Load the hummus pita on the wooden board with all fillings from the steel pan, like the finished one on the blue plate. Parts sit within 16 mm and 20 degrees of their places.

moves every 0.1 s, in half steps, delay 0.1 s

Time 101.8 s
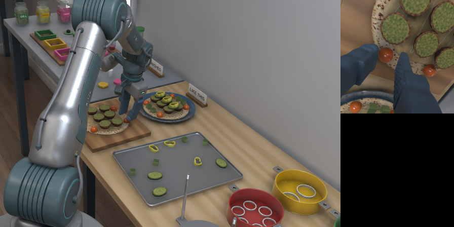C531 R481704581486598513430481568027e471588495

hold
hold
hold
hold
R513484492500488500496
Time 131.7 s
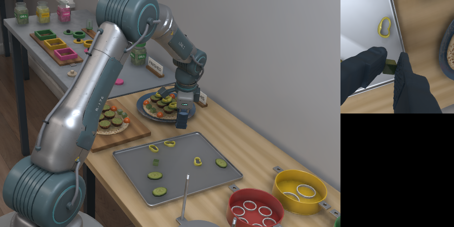C531 R524698562500598520499480598016e485581481

R388498513500478500500
R389498512500478500500
R389496512502478501500
R390496513500478503500
R389498512500478503500
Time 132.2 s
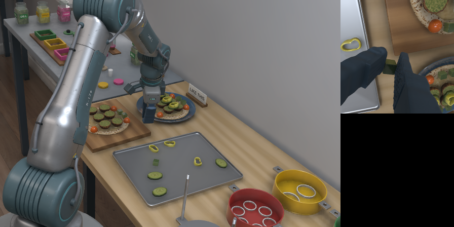C531 R496698566496598519480480596016e473577481

R390498513499478502500
R389498512500478500500
R390496513502478501500
R389498512500478503500
R392504511500478503500
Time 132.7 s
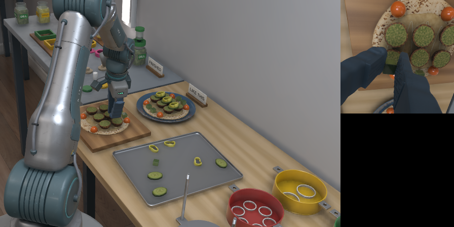C531 R468698570493598518462481590016e461577483

R399510512500480503500
R411514509502480501500
R432514507502482501500
R456512502500488500500
R477508500499494502500
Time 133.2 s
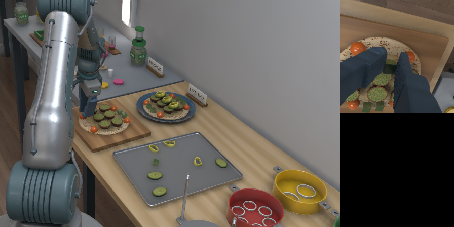C531 R447702573490598516448481583016e453579487

hold
hold
R501496498502500501500
hold
hold
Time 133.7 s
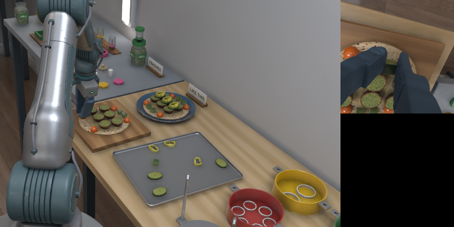C531 R446703573489598516447480583016e453580488

hold
hold
R501496496
hold
R502496497
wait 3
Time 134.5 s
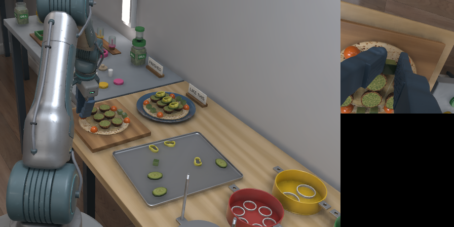C531 R447703573489598516447480583016e453579487

R500510497501506498500
R500522497501512498500
R500532497500510500500
R500530497
R500524497
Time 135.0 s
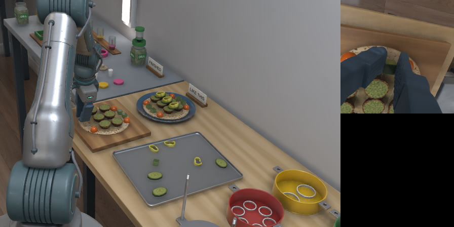C531 R446708573490598517452480586016e453582490

R500514497
hold
hold
hold
R501498498500500500507
hold
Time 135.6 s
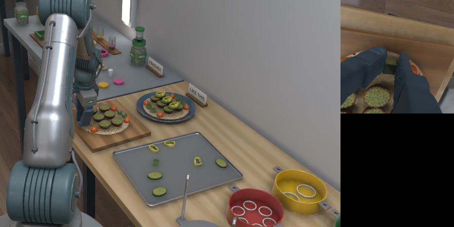C531 R446711573490598517452480585016e453583491

hold
hold
R500496497
R500490497
R498482499
R498462499
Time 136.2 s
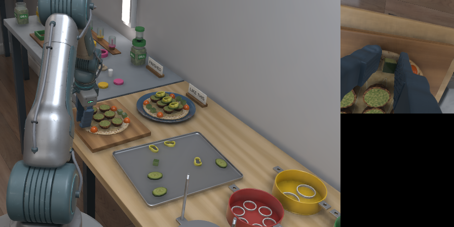C531 R446710573490598517452480585023e453582491

R502446497
R513444490500506500500
R527458480500512500500
R552472467500518500500
R572482454500524500500
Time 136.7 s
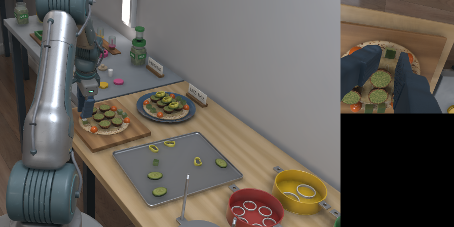C531 R450700571491598518456480588023e455576483

R586490445500526500500
R591496441500528500500
R594498441501526498500
R591498441501526498500
R591496441501526498500
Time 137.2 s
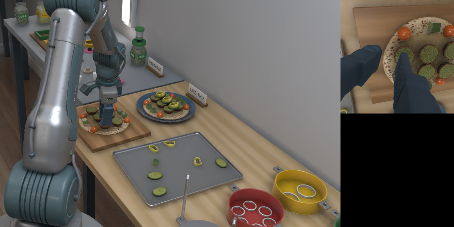C531 R472698557495598520478479595023e463571473

R591498441498528499500
R593498439498528499500
R593500439498526499500
R593508442501526498500
R590520443501526498500
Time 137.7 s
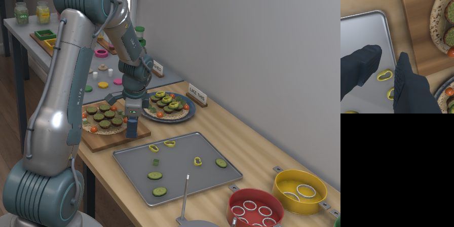C531 R495698543499598521501479598023e471568466

R581536448500526497500
R568544456498524499500
R547542470498518499500
R529532482498512499500
R513516490
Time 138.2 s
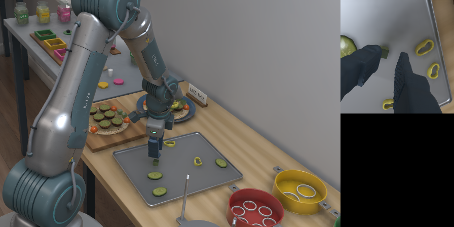C531 R513708532503598521520479596023e479571468

R504504495
R500498497501500498500
hold
hold
R498508499
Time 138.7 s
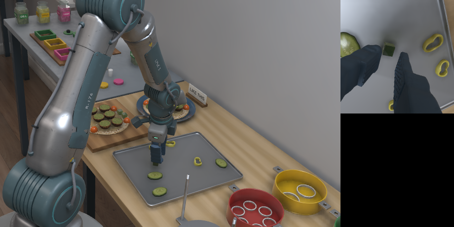C531 R514709531505598521521479595023e480571468

R498518499
R498526499
R498526499
R498522496
R498514496
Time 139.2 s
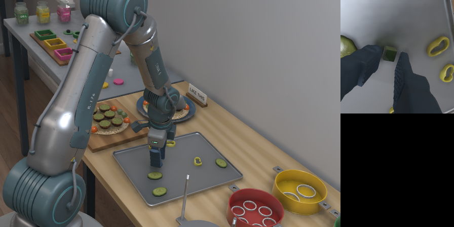C531 R514715532504598521521479595023e482574472

hold
R500500497
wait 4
R498498499
hold
hold
R498498499
hold
hold
R500498497500500500490
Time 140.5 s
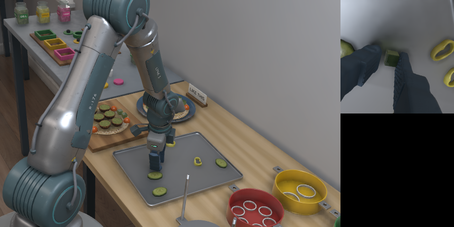C531 R513716531505598521521479595023e482574472

hold
hold
hold
hold
hold
R498494499500500500497
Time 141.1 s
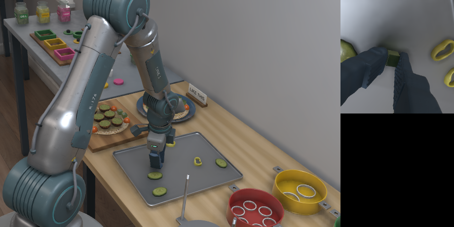C531 R513716531505598521521479595015e482574472

R498488499
R498478499
R500468497
R493450502500504500500
R482432511500510500500
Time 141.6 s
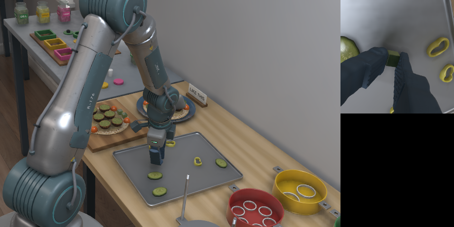C531 R513710531505598520522479595015e480572468

R459428524500518500500
R437442538500526500500
R419464549500530500500
R409482555500532500500
R405492557500534500500
